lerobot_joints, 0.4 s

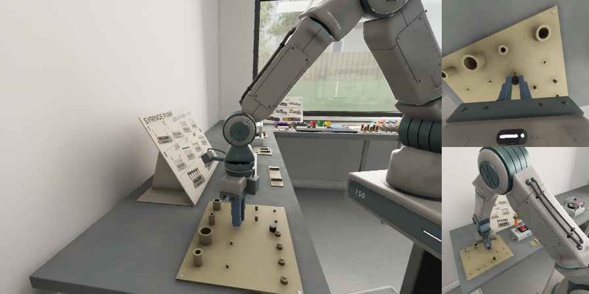R joints -8 39 -14 106 15 37 22, 559 -19 33, -1 0 -100, -58 -81 0, 15. Torso joints 490. Camera 679 421 338, -17 -95 -26, -98 18 -1
{"j1.pos": -8.3, "j2.pos": 38.7, "j3.pos": -13.8, "j4.pos": 106.0, "j5.pos": 14.6, "j6.pos": 37.3, "j7.pos": 21.5, "grip.pos": 14, "t1.pos": 490.2}

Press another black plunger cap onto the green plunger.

{"j1.pos": -7.7, "j2.pos": 30.4, "j3.pos": -16.3, "j4.pos": 105.2, "j5.pos": 11.2, "j6.pos": 46.7, "j7.pos": 20.6, "grip.pos": 0, "t1.pos": 490.2}
